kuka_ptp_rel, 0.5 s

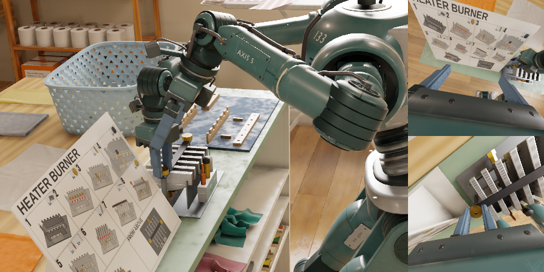R joints 85 -6 -90 65 86 -87 96, 469 104 112, 0 1 -100, -42 -91 -1, 26. L joints 1 101 25 129 97 -81 40, 386 336 313, 47 -3 -88, -7 -100 -1, 110. Torso joints 383. Base. Camera 88 1441 792, 19 -90 -40, -98 -18 -5

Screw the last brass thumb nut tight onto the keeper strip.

R: PTP_REL {A1 -0.34, A2 -0.06, A3 0.76, A4 -0.31, A5 -0.27, A6 -0.61, A7 52.70}
R: GRIP(0.0)
L: PTP_REL {A1 0.07, A2 0.15, A3 0.12, A4 -0.13, A5 0.24, A6 -0.06, A7 -0.07}
SET_torso({t1 -1.3})
